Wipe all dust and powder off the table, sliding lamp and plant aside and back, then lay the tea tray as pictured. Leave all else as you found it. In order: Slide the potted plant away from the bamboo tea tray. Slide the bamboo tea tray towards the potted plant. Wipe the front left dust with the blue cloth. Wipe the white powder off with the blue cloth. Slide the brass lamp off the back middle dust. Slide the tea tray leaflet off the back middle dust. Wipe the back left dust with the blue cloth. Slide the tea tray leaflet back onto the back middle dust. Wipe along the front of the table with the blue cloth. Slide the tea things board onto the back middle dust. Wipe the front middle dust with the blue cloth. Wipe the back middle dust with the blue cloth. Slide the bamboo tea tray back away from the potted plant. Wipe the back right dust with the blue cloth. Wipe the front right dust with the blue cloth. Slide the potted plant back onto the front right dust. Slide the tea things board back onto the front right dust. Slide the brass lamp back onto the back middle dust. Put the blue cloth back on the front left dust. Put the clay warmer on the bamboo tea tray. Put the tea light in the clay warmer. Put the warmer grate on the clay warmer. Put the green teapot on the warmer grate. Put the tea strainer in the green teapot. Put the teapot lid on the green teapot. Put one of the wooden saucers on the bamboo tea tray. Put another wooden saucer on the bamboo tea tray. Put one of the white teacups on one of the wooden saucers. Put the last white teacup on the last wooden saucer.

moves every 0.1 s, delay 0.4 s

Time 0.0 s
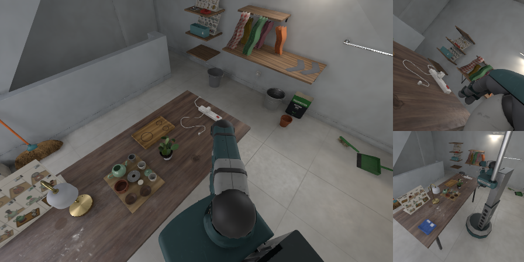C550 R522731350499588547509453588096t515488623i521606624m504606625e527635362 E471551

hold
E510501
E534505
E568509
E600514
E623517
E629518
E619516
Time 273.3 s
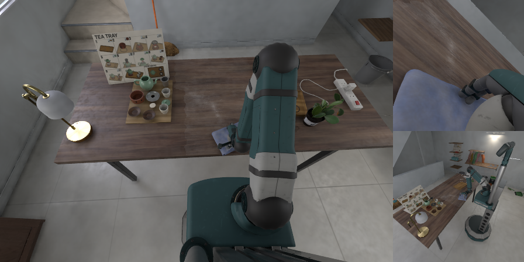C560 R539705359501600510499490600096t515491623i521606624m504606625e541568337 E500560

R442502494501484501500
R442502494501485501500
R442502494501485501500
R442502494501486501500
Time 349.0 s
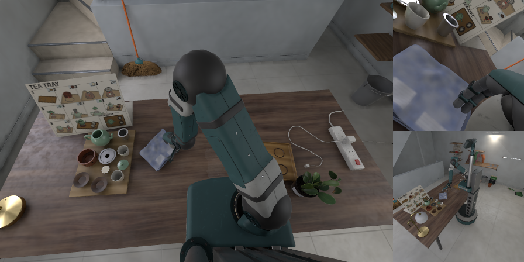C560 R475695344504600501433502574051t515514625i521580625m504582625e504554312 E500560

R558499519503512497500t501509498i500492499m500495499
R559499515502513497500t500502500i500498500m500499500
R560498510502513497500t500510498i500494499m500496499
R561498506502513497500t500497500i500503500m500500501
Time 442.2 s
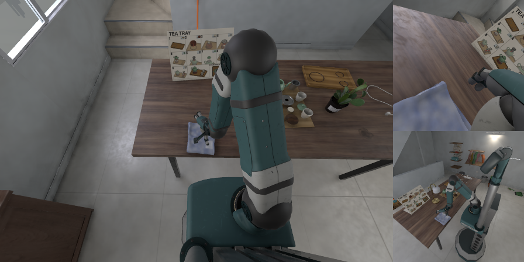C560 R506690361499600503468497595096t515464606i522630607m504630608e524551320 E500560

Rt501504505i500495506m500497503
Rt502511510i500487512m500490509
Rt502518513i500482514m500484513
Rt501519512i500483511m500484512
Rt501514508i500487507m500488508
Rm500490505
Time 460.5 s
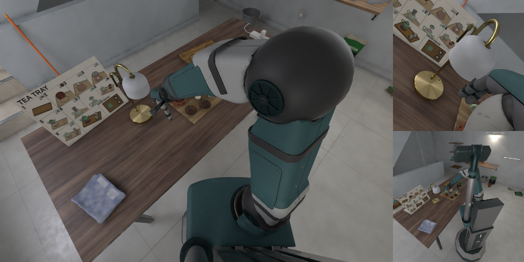C560 R464641360500600500438500579096t515488623i522605624m504606625e525532286 E500560

B500500438
B500500444
B500500450
B500500458
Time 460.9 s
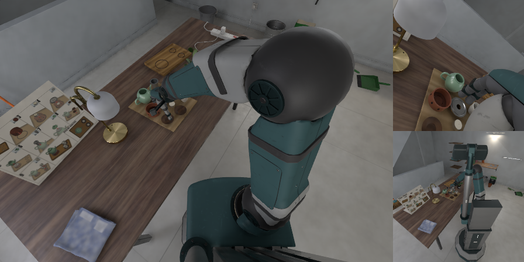C560 R464641360500600500438500579096t515488623i522605624m504606625e525532286 E500560

R500500500 B500500466
B500500474
B500500482
R500499500 B500500490
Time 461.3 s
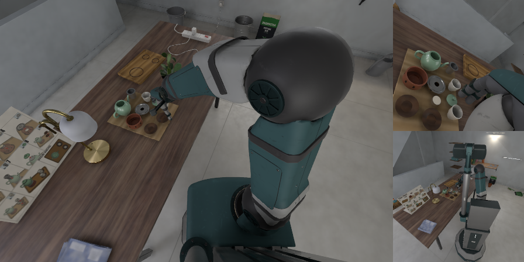C560 R464641360500600500438500579096t515488623i522605624m504606625e526532286 E500560

R499499499
hold
hold
hold
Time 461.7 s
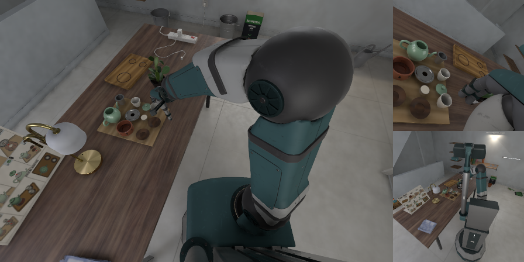C560 R463641360500600500438500579096t515488623i522605624m504606625e526532286 E500560

B502500499
B507500498
B515500495
B524500492
B532500490
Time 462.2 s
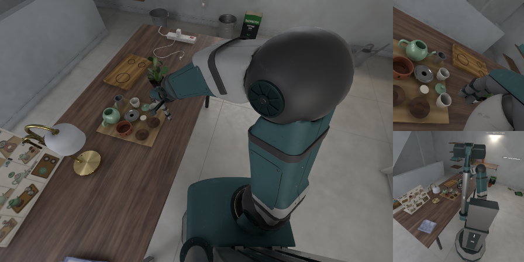C560 R463641360500600500438500579096t515488623i522605624m504606625e526532286 E500560

B540500488
B547499485
B552499483
B558499482
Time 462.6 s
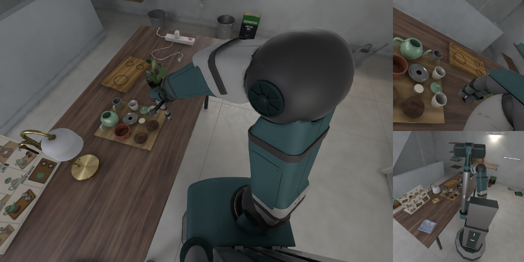C560 R463641360500600500438500579096t515488623i522605624m504606625e526532288 E500560

B563499482
B567499480
B570499478
B572498477
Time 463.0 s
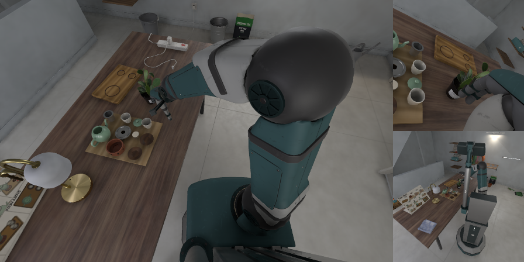C560 R463641360500600500438500579096t515488623i522605624m504606625e526532289 E500560

B573498477
B573498479
B572499479
B570499479
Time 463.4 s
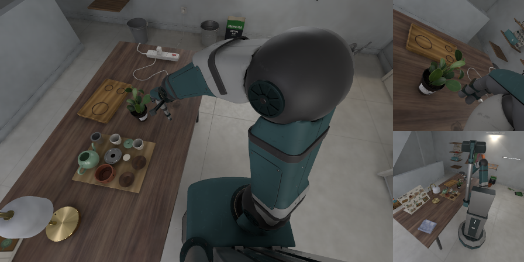C560 R463641360500600500438500579096t515488623i522605624m504606625e526532290 E500560

B567499479
B563499480
B558499482
B553499484
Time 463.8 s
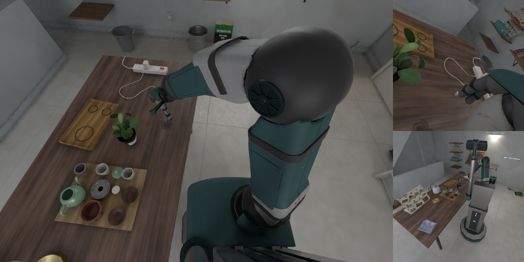C560 R463641360500600500438500579096t515488623i522605624m504606625e526532289 E500560

B548499486
B540499488
B532499491
B524500494
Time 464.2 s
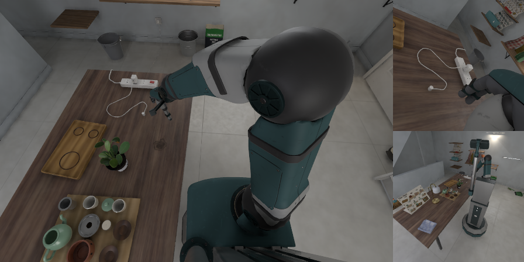C560 R463641360500600500438500579096t515488623i522605624m504606625e526532286 E500560

B517500496
B508500497
B502500501
B501500507
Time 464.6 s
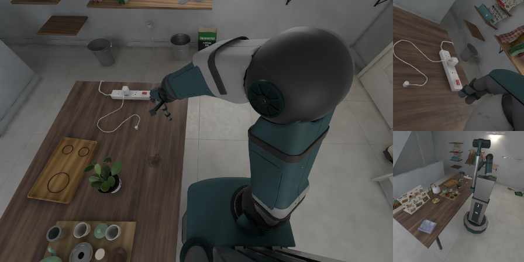C560 R463641360500600500438500579096t515488623i522605624m504606625e526532287 E500560

B504500515
B506500522
B508500530
R499500499 B509500537
